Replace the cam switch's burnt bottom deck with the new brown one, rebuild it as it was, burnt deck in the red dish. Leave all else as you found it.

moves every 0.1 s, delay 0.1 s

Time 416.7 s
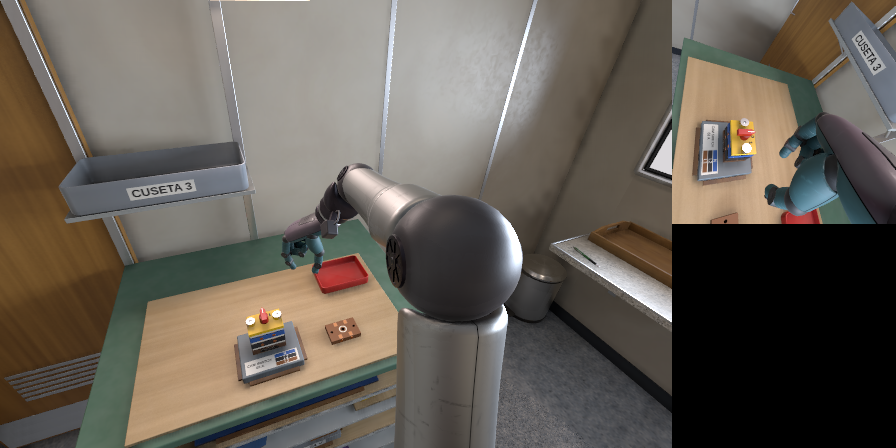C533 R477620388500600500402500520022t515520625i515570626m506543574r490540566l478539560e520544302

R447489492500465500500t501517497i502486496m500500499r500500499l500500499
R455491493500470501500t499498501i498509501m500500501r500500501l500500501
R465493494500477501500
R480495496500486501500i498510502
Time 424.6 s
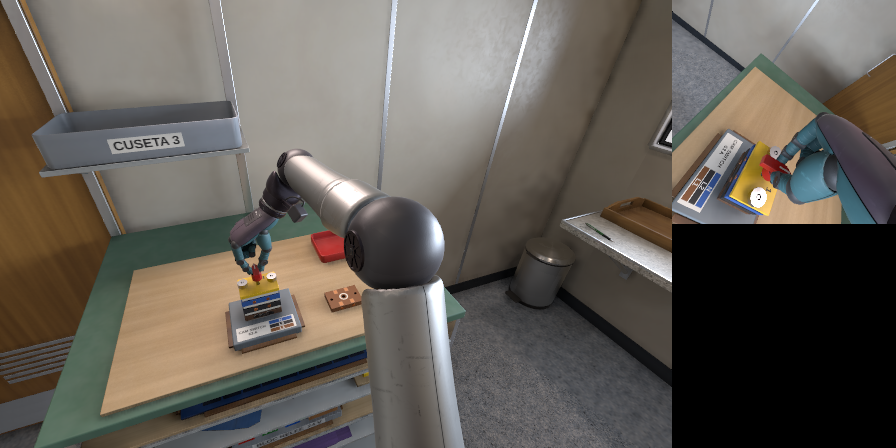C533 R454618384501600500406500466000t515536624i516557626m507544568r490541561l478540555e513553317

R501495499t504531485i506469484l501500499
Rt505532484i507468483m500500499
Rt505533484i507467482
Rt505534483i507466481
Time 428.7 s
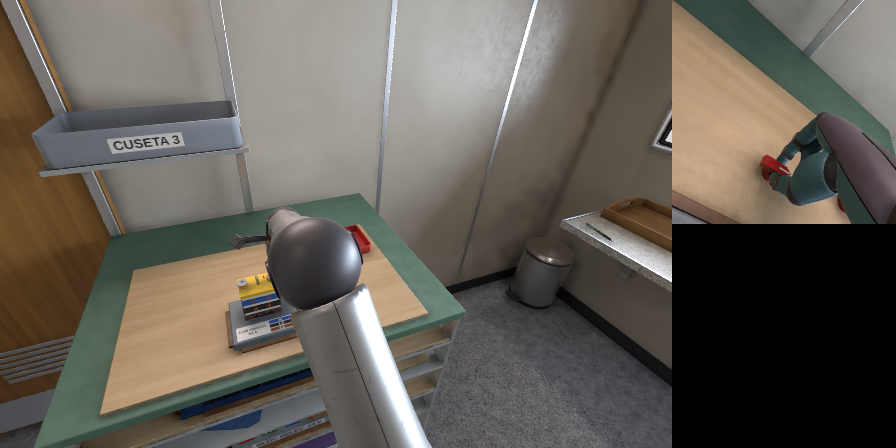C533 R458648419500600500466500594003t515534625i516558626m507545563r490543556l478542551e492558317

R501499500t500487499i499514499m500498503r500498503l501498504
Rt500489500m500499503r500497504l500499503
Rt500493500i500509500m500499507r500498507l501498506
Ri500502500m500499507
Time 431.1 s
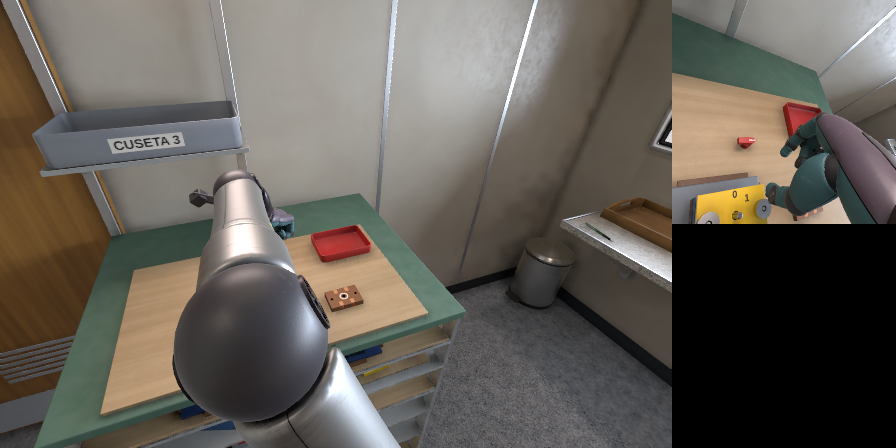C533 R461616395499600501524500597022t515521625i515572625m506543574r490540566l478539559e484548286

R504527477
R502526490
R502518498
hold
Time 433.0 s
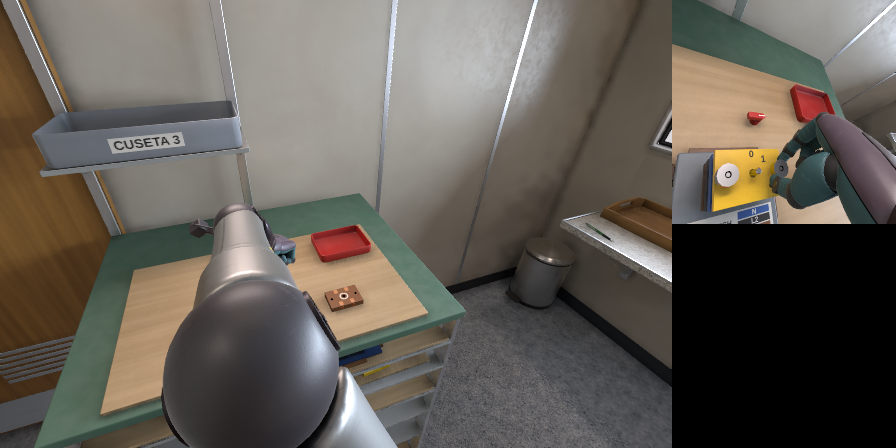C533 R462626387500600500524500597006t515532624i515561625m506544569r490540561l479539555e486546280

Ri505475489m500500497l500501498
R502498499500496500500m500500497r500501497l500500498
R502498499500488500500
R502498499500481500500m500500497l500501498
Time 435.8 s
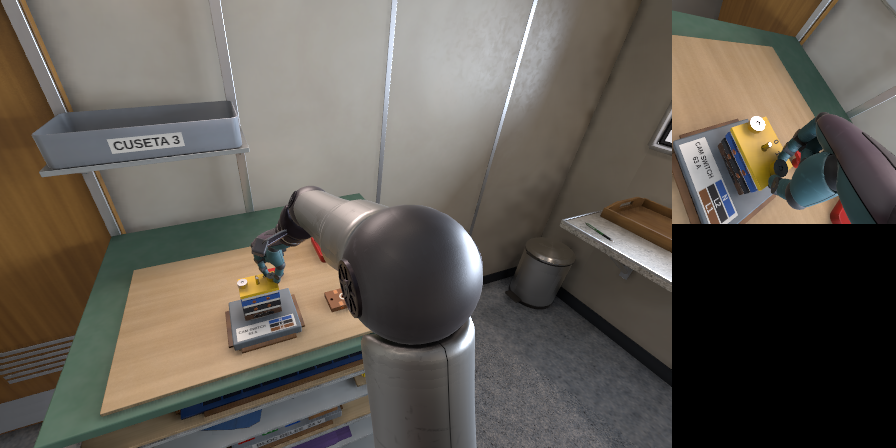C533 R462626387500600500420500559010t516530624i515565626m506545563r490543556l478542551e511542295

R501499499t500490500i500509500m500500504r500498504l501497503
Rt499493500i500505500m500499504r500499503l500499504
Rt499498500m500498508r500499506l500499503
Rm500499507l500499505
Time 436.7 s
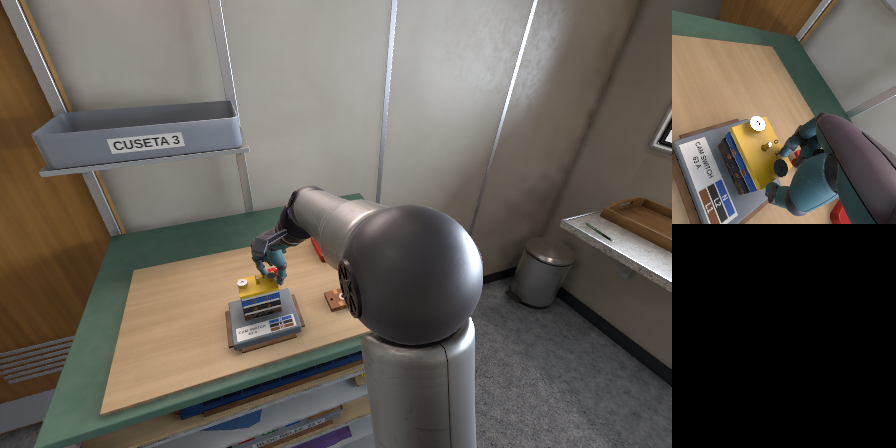C533 R462626387500600500420500559021t515522624i515572626m506543574r490540566l479539559e511542295

R499499499500504500500
R495498497500512500500
R491498495500522500500
R487498493500531500500e483497477
R485498493501536500500
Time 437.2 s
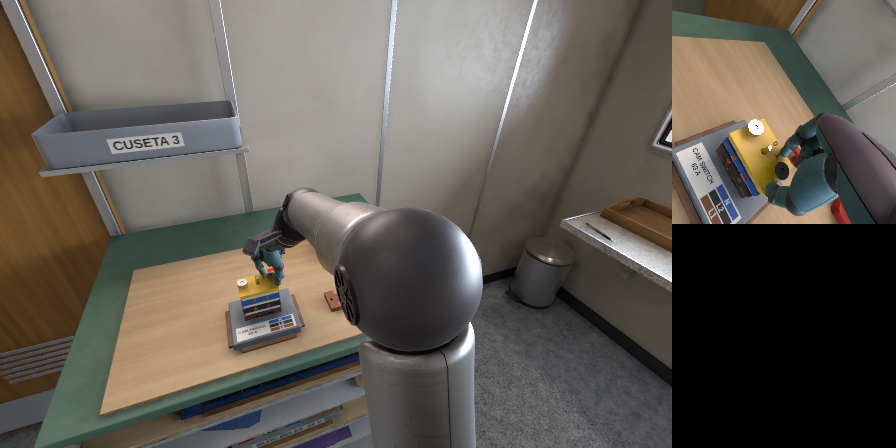C533 R460626386500600499427501568021t515522624i515572626m506543574r490540566l479539559e510542293

R483498493501539500500
R483499493501539500500
R483500494500540500500
R483499494501539500500
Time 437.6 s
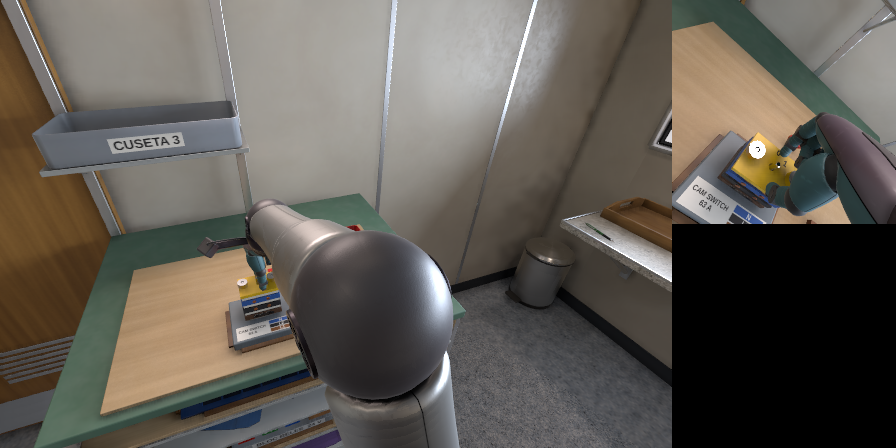C533 R455626384500600499462501593021t515522624i515572626m506543574r490540566l479539559e502541285

R484499494501539500500
R485499494501535500500
R488499495501529500500
R492500496500520500500
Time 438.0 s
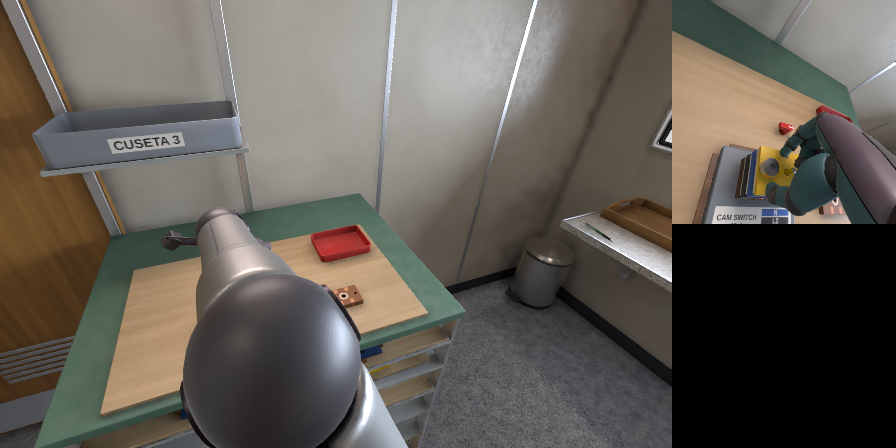C533 R449626383500600500506500600021t515522624i515572626m506543574r490540566l479539559e487546279

R497500497500511500500
hold
hold
hold
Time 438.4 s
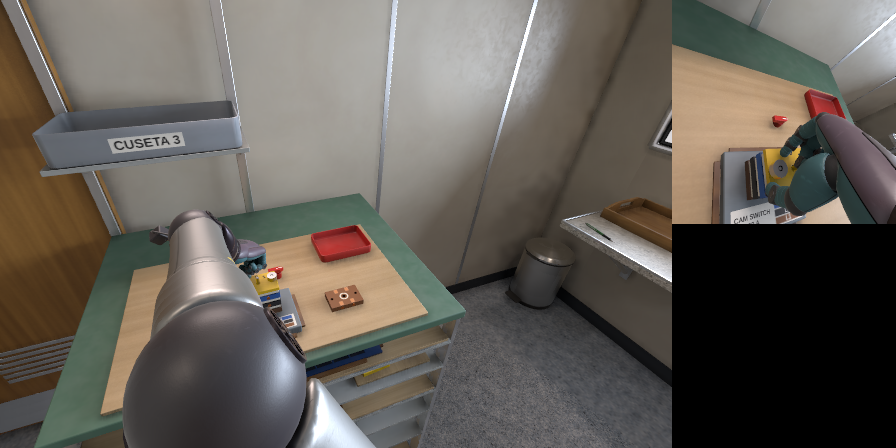C533 R447626382500600500524500597021t515522624i515572626m506543574r490540566l479539559e481549278

Rt500506500i500493500
Rt500512500i501487500
R502499500t500512500i501487500
Rt500503499i500495499
Rt501510496i502488495m500500498r500500498l500501499
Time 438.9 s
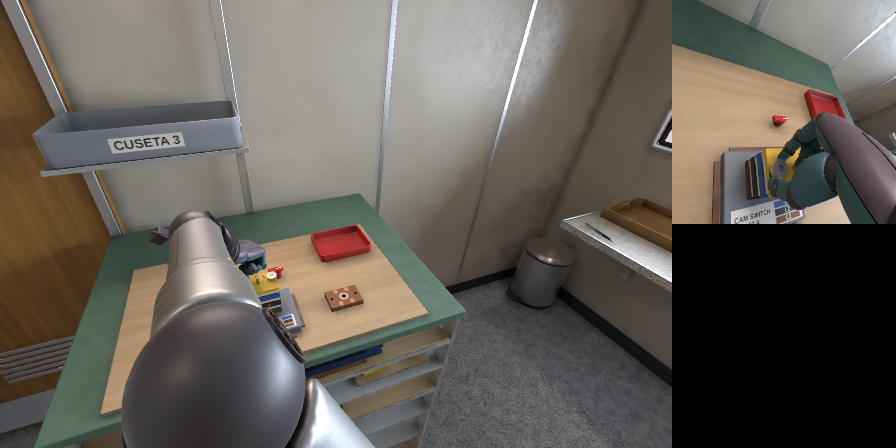C533 R447626382500600500524500597008t515530625i516563626m506543574r490540566l479539559e481549278

Rt502521492i503479491m500500497r500500497l501500497
Rt503527489i505474488
Rt503526490m500500497r500500497l501501497
Rt503526490i505475489m500500497r500500497l501500497
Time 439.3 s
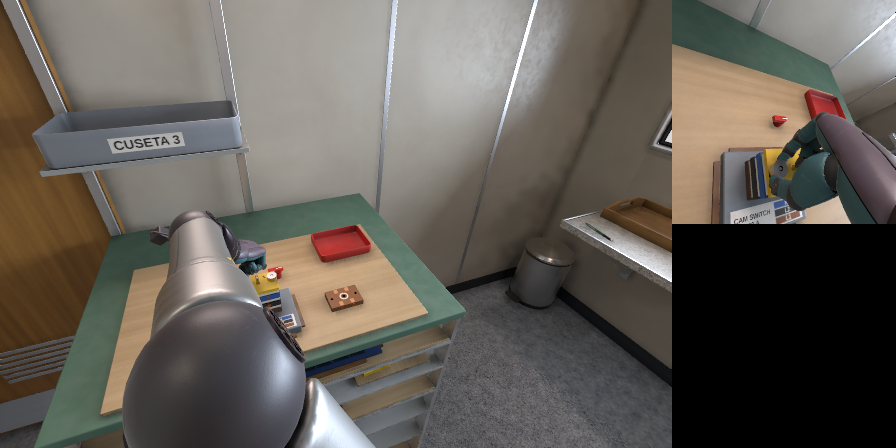C533 R447626382500600500524500597006t515531624i515561625m506543572r490540563l479539557e481549278

Rm500500497
R502498499500499500500m500500497r500500497l500500498
R502498499500492500500
R502498499500484500500m500500497r500501497l500501498
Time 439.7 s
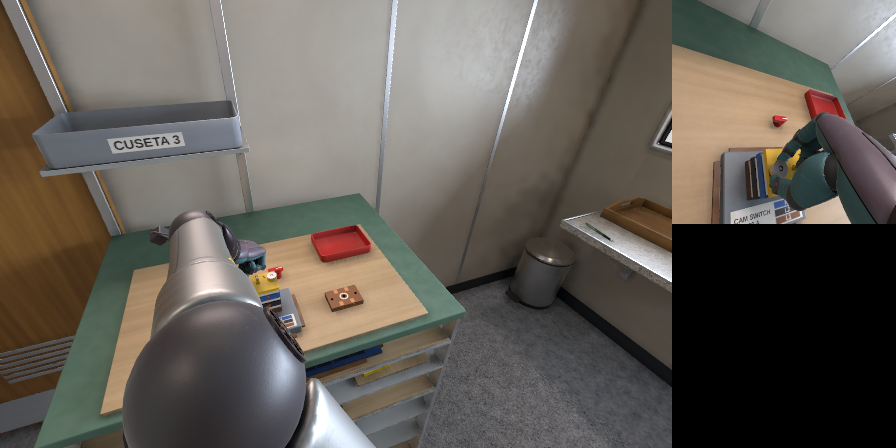C533 R447626382500600500523500597006t515532624i515561625m507544569r490540560l479539554e481549278

R502498499500478500500
R502498499500476501500m500500497r500501498l500501498
R501498499500475501500
R501498499500475501500m500501497r500501499l500501499
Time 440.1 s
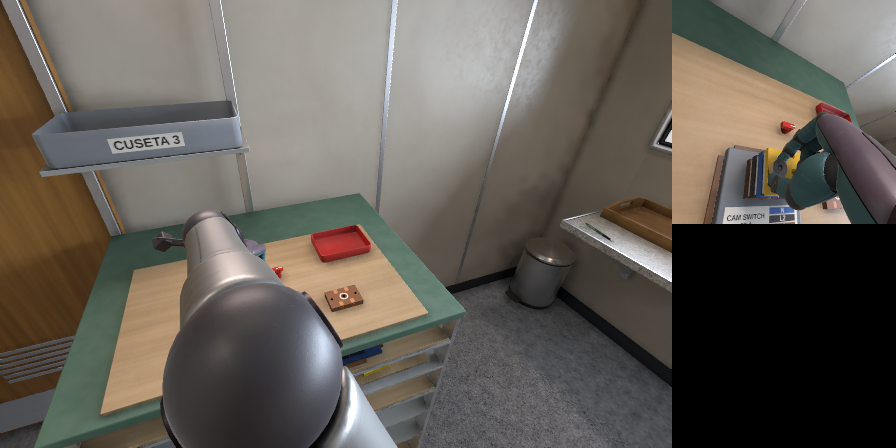C533 R447626382500600500502500600005t517532624i515561625m507544566r490541557l479540552e488546279

R501498499500475500500
R501498499500475500500
R501498499500475500500t500525490r499501499l500501500
R501499499500475501500
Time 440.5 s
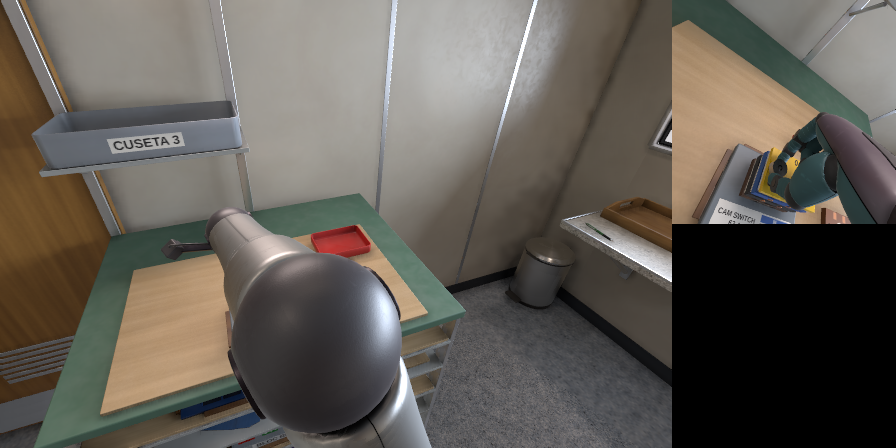C533 R447626382501600500470500595006t517532624i515561625m507545563r490542557l478541551e498542284

R501498499500475501500
R501498499500475501500
R501498499500475500500
R501498499500475500500
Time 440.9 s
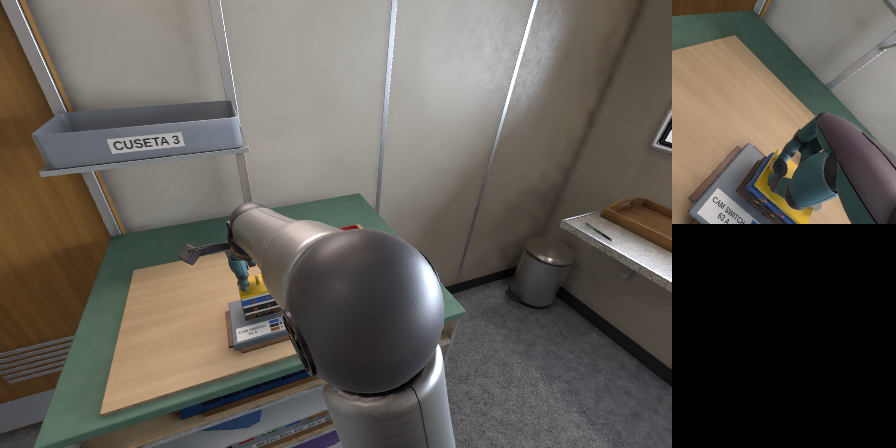C533 R447626382500600500444500583006t517532624i515561625m507545563r490543556l478542551e504542289

R501499499500474500500
R501499499500476501500t499525490i505474489
R502498499500483501500
hold
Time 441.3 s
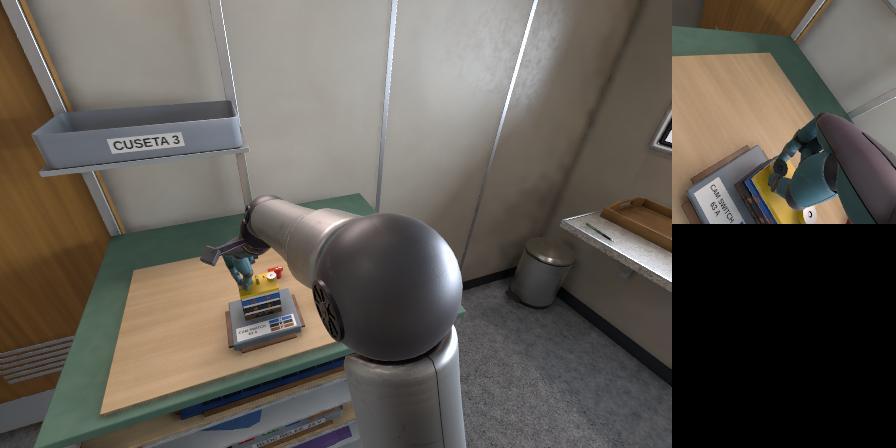C533 R447626382500600500424500565006t517532624i515561625m507545563r490543556l478542551e507542293

hold
R501499499500499500500
hold
hold
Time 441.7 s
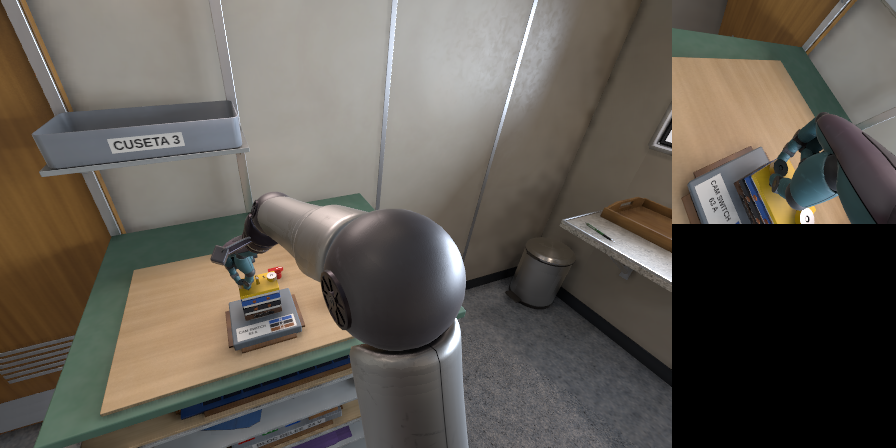C533 R447626382500600500420500559006t515532623i515562625m507545563r490543556l478542551e508542294

hold
Rt500513496i502486495
Rt501500500i500499500
Rt500498500i500502500
Rt500496500i500504500
Rt499490500i500510500m500500502r500499502l500499501
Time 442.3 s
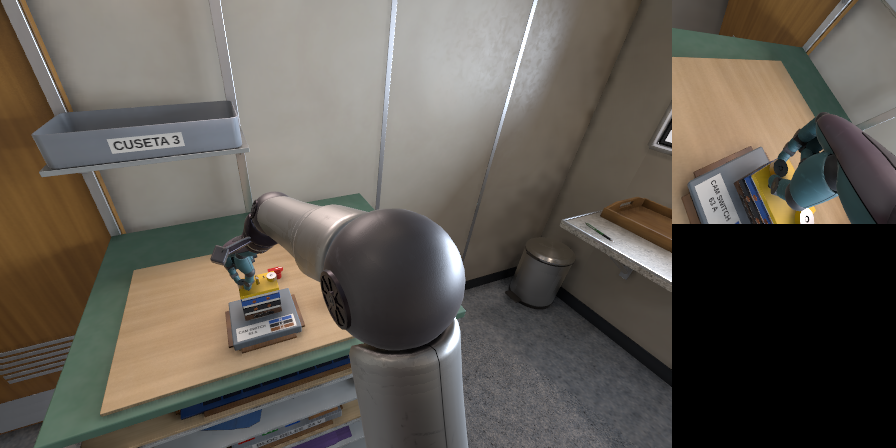C533 R447626382500600500419500559009t516530624i515564625m507545563r490543556l478542551e508542294

Rt499477500i500523499m500497504r501497503l501498505
Rt500473501i500527500m500498508r500498506l500499503
Rt500479500m500499507r500499504l501498505
Ri500509500m499501506r500500503l500499504
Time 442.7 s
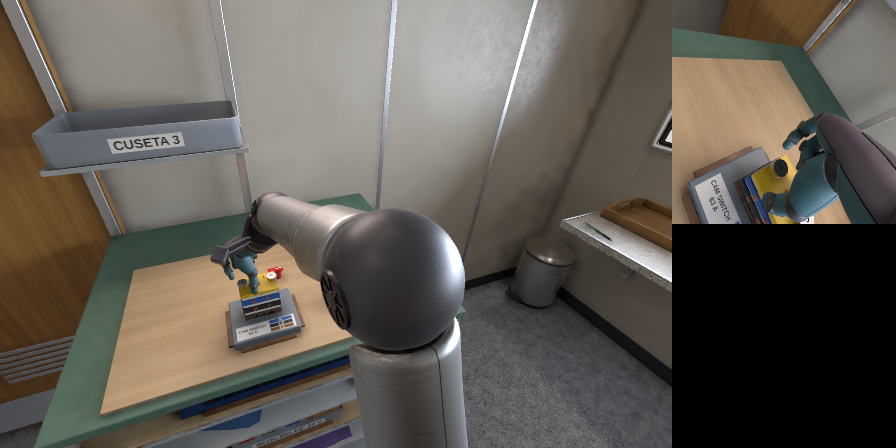C533 R447626382500600500419500559044t515507625i515589625m507542569r490540561l478540555e508542294

Rm499501504r500500502
Rt500499500r500500502
Rr500500502l501500501
Rr500500502l501500501
Rr500500502
hold
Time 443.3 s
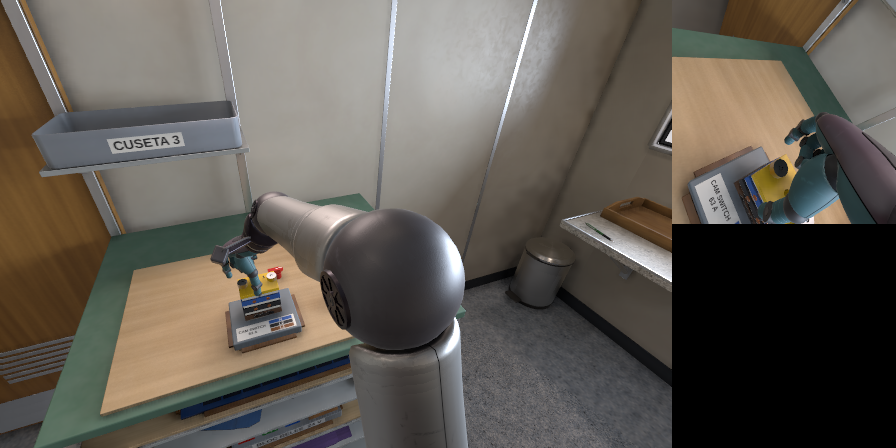C533 R447626382500600500419500559053t515500624i515593625m506543574r490540565l479539559e508542294

Rr500500501
R502499499500504500500
R503499497500510500500
R503499495500516500500
R503499494500519500500
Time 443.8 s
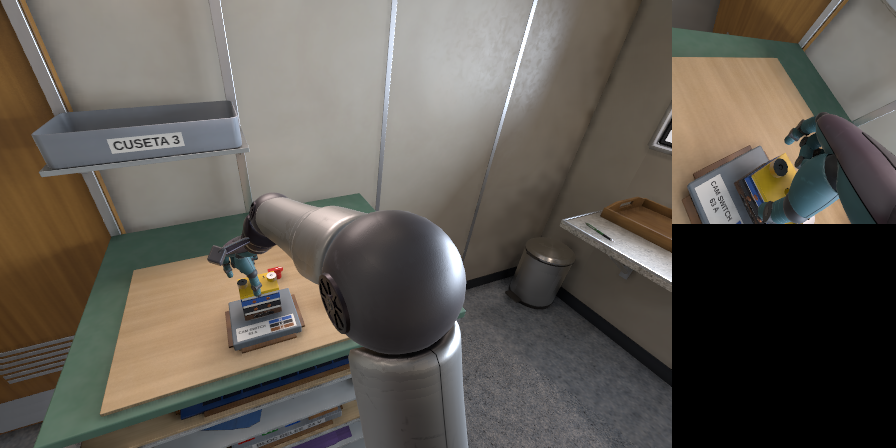C533 R447626381500600500425500566053t515500624i515593625m506543574r490540566l479539559e507542292

R503499495501520500500
R503499495501520500500
R503499495501520500500
R503500494500520500500
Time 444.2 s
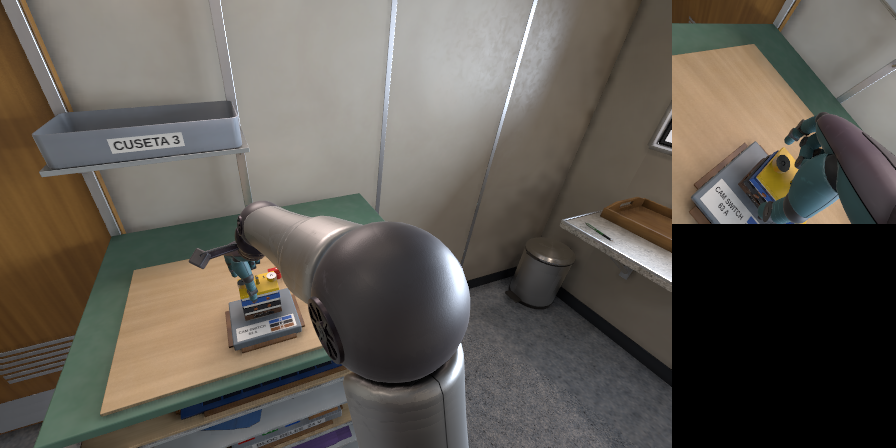C533 R448626380500600500440500580053t515500624i515593625m506543574r490540566l479539559e506541288

R503500494500520500500
R503500494500520500500e486501485
R503499494500516500500
R503499494500510500500
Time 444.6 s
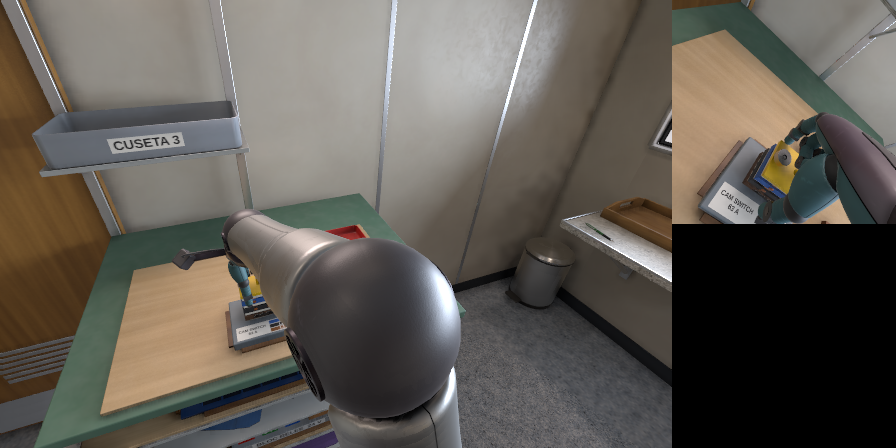C533 R448626378500600500462500593053t515500624i515593625m506543574r490540566l479539559e502541282

R503499495
R504499495
R503499496
hold
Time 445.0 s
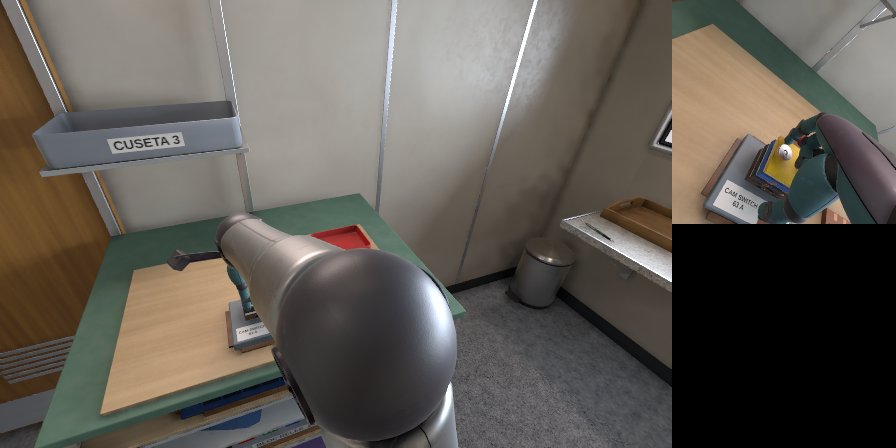C533 R449626376500600500466500594053t515500624i515593625m506543574r490540566l479539559e502541280

hold
R501500499
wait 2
R500499492
R499499485
R498499481
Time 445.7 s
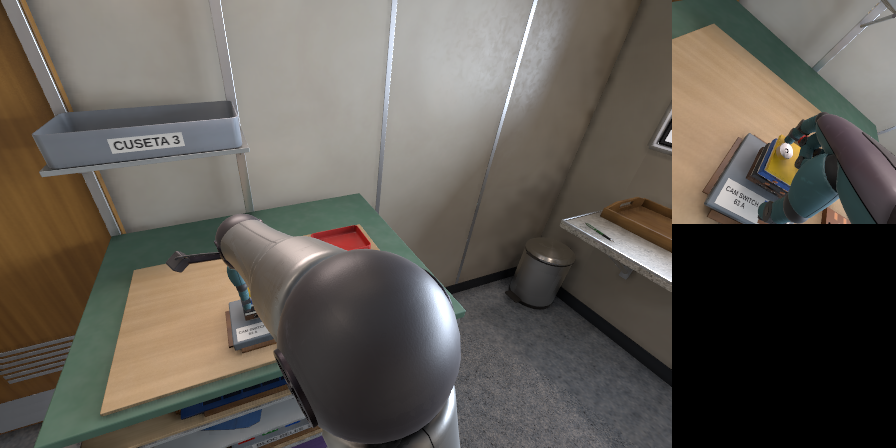C533 R449626376500600500466500594053t515500624i515593625m506543574r490540566l479539559e502540280

R499499483
R503500485i500494501
R509500488i499493501
R513500491i499490502
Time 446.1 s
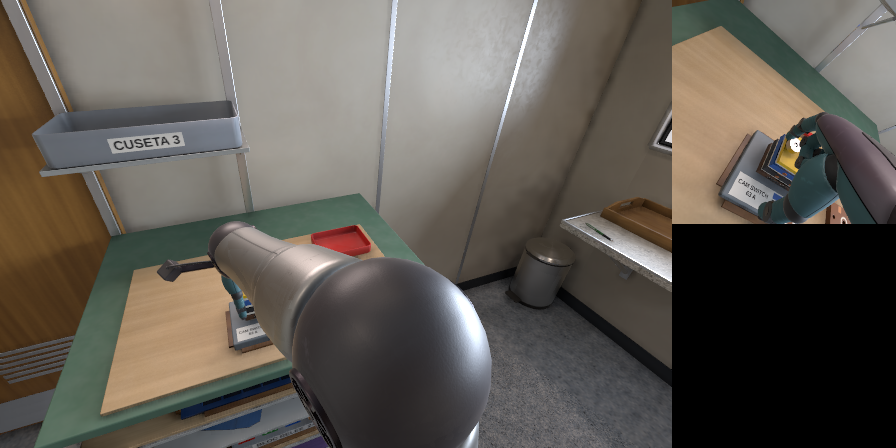C533 R448626370500600500466500594057t515500624i516600624m506543574r490540566l479539559e505540277

R516499495i498489502
R518499501i497488501
R519500506i496488501
R516501512i495493500
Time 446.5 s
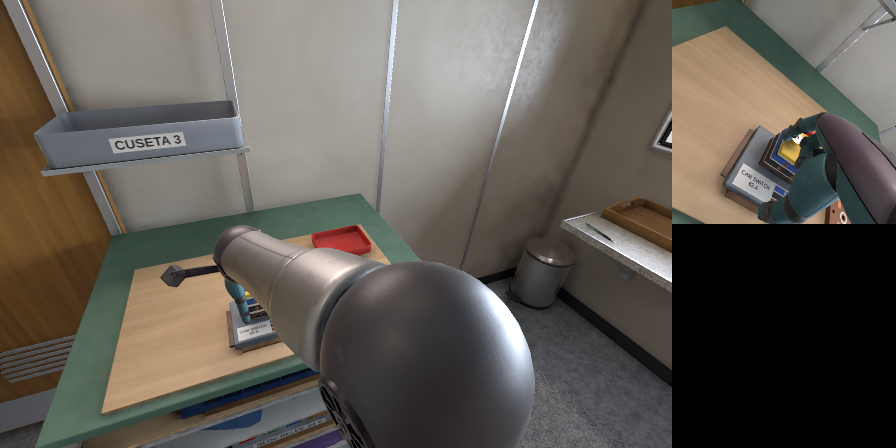C533 R451626368499600501464499593053t515500624i520593626m506543574r490540566l479539559e509539275

R508500515i496500500
R498500513i498505499
R493500510i499507499
R490499506i501508499
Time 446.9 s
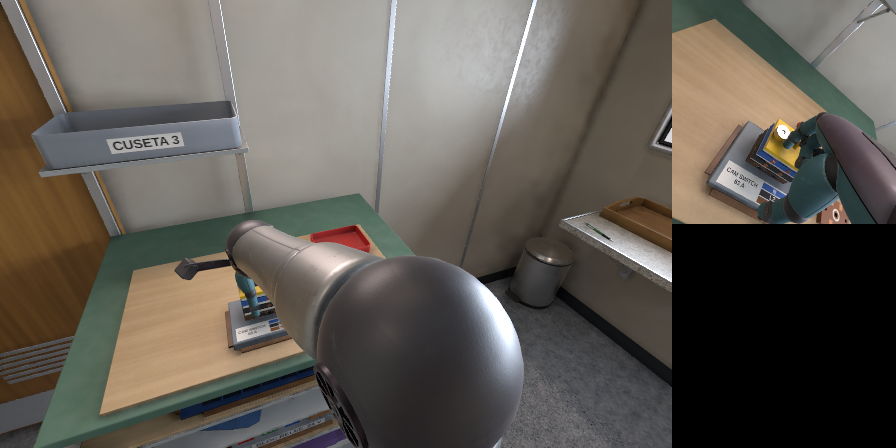C533 R454626372500600500466500594050t515500624i514586626m506543574r490540566l479539559e507539277

R487499502i502509499
R486499497500500500500
R488499492i504503500
R492499489
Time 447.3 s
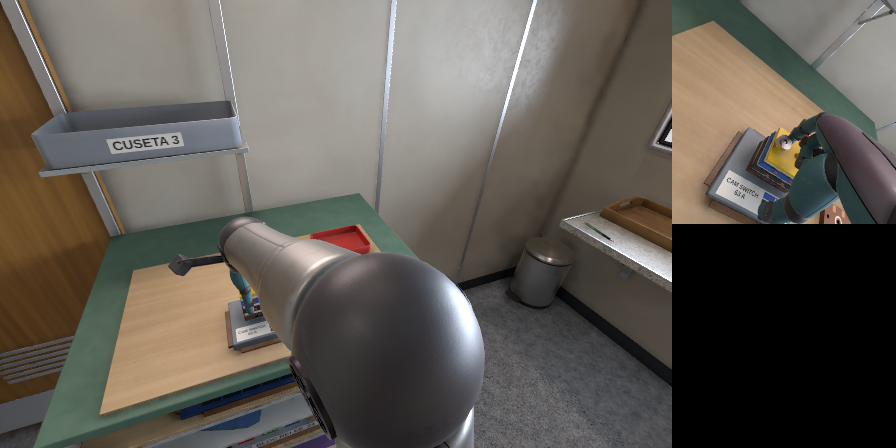C533 R450626374500600500466500594055t515500624i513597624m506543574r490540566l479539559e504540278

R498499487i502496501
R503499487i501495502
R508499488i500492502
R512499492i498492502
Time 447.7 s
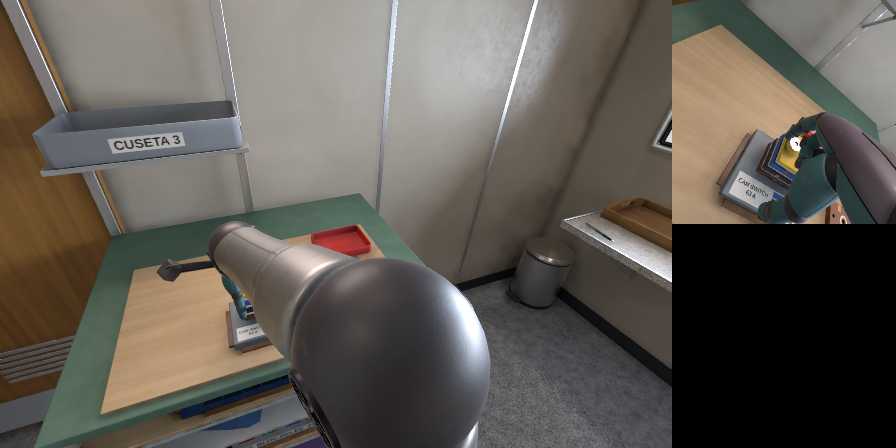C533 R448626370500600500466500594056t515500624i518600624m506543574r490540566l479539559e505540277

R515500495i498490502
R517500501i496490501
R518500506i494490500
R516501512
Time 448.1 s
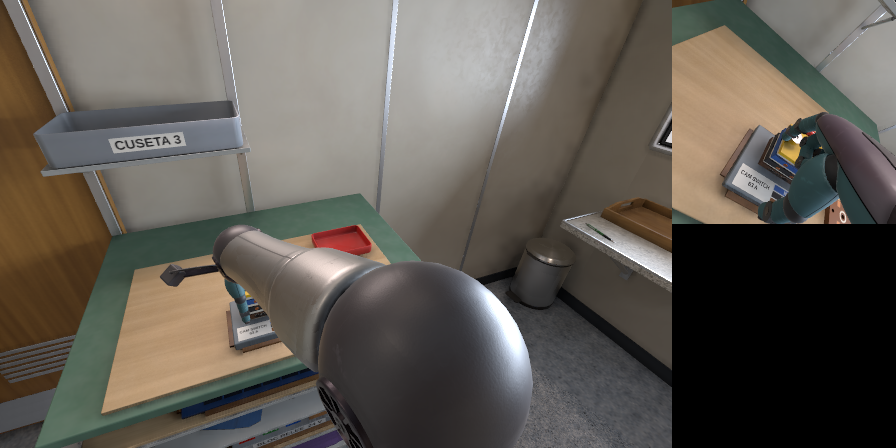C533 R451625368500600501465499593052t515500624i521591627m506543574r490540566l479539559e509539276

R510501515i494500499
R500500514i498504499
R493500511i499506499
R490499506i501506500
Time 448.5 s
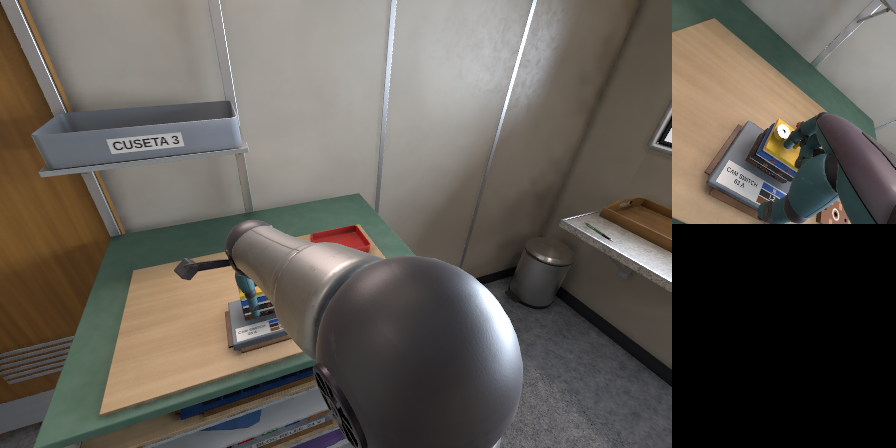C533 R454626372500600500466500594050t515500624i513587626m506543574r490540566l479539559e507539277

R487499502i502507500
R487499496i503506500
R488499492i504502500
R492499488
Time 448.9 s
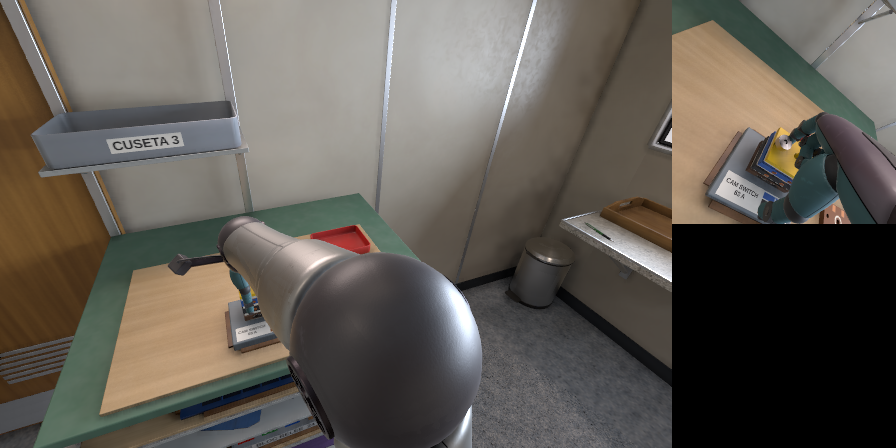C533 R450626374500600500467500594055t515500624i513596625m506543574r490540566l479539559e504540278

R497499486i503496501
R502499486i502494501
R508499488i500492502
R512499491i499490502
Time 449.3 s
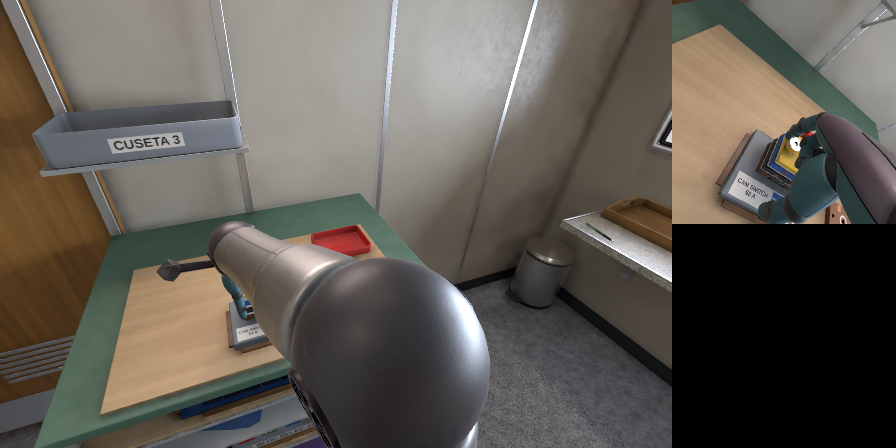C533 R448626370500600500466500594057t515500624i517600624m506543574r490540566l479539559e505540277

R515499495i499489502
R517500501i496490501
R518500506i494491500
R516501511
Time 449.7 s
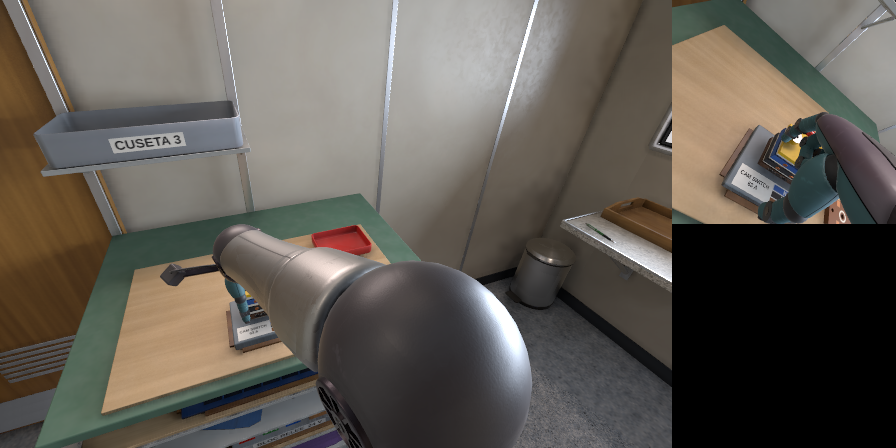C533 R451625368500600500465499594052t515500624i521591626m506543574r490540566l479539559e509539275

R509500514i496502499
R500500513i497504499
R493500511i499506500
R489500506i500507500
